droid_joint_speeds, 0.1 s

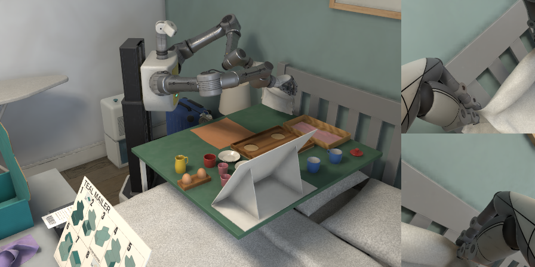R joints 94 70 -83 97 -129 27 -121, 759 -167 206, 54 23 -81, 75 32 58, 0, tips 17 41 136, 25 53 135, 6 52 136, -11 51 132. L joints 118 33 -97 114 67 -96 128, 634 -28 207, 29 13 -95, -87 -38 -32, 0, tips 17 -42 136, 27 -54 136, 6 -53 136, -11 -51 132. Torso joints 553. Base. Camera 449 -2114 978, -8 88 -47, 100 8 -1

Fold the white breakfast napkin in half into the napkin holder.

[-0.05, -0.01, 0.07, -0.03, -0.11, 0.06, 0.10, 1.00, 0.000, 0.000, 0.000, 0.000, 0.000, 0.000, 0.000, 0.000, 0.000, 0.000, 0.000, 0.000, -0.01, -0.04, -0.02, -0.05, -0.04, -0.02, 0.05, 1.00, 0.000, 0.000, 0.000, 0.000, 0.000, 0.000, 0.000, 0.000, 0.000, 0.000, 0.000, 0.000, 0.000, 0.000, 0.000, 0.00]
